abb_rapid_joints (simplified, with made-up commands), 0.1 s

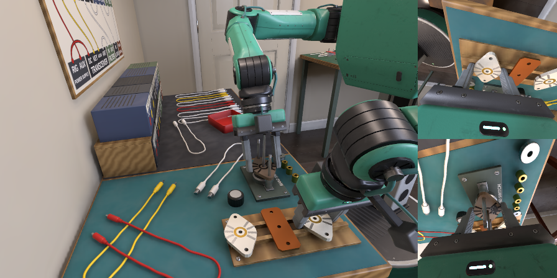R joints 96 7 -107 74 -76 54 -10, 664 114 47, 10 37 -92, -96 30 1, 55. L joints 81 46 -86 77 105 -81 103, 669 276 27, -11 -35 -93, 96 -27 -1, 55. Torso joints 494. Base. Camera 956 490 359, -35 -82 -46, -90 43 -7
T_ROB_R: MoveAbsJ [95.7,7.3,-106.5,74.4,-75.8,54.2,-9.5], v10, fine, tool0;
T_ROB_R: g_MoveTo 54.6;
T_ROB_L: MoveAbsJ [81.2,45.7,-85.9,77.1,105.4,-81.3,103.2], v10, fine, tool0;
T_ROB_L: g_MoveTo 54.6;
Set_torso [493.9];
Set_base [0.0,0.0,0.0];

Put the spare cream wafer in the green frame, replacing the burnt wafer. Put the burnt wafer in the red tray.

T_ROB_R: MoveAbsJ [96.8,7.6,-105.8,74.7,-75.2,55.3,-9.4], v50, fine, tool0;
T_ROB_R: g_MoveTo 44.8;
T_ROB_L: MoveAbsJ [81.2,45.7,-85.9,77.2,105.4,-81.2,103.2], v10, fine, tool0;
T_ROB_L: g_MoveTo 44.8;
Set_base [-0.2,0.2,0.0];
